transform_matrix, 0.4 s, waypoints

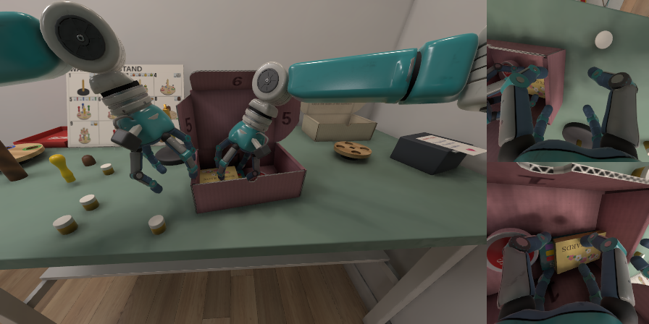R 500 10 882, -6 44 -90, 58 75 33, 61, tips 0 -41 123, 33 0 122, 0 34 122, -42 0 123. L 445 116 926, 6 -28 -96, -85 49 -20, 79, tips 0 47 123, 47 0 123, 0 -46 123, -46 0 123. Base. Head -3 30. Camera 165 -5 1103, 86 -5 -50, -5 -100 0
right matrix: -0.814 0.578 -0.062 0.500 0.498 0.748 0.440 0.010 0.300 0.327 -0.896 0.882; gripper: 0.061; thumb: 0.000 -0.041 0.123; index: 0.033 0.000 0.122; middle: 0.000 0.034 0.122; ring: -0.042 0.000 0.123
left matrix: -0.521 -0.851 0.061 0.445 -0.827 0.485 -0.285 0.116 0.213 -0.199 -0.957 0.926; gripper: 0.079; thumb: 0.000 0.047 0.123; index: 0.047 0.000 0.123; middle: 0.000 -0.046 0.123; ring: -0.046 0.000 0.123
base: 0.000 0.000 0.000
head: -0.053 0.524

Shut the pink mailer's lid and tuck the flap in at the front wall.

right matrix: -0.813 0.579 -0.063 0.500 0.498 0.747 0.441 0.009 0.303 0.327 -0.895 0.880; gripper: 0.042; thumb: 0.000 -0.034 0.122; index: 0.032 0.000 0.122; middle: 0.000 0.033 0.122; ring: -0.033 0.000 0.122
left matrix: -0.521 -0.852 0.056 0.444 -0.832 0.492 -0.255 0.117 0.190 -0.180 -0.965 0.914; gripper: 0.078; index: 0.043 0.000 0.125; middle: 0.000 -0.045 0.123; ring: -0.047 0.000 0.123
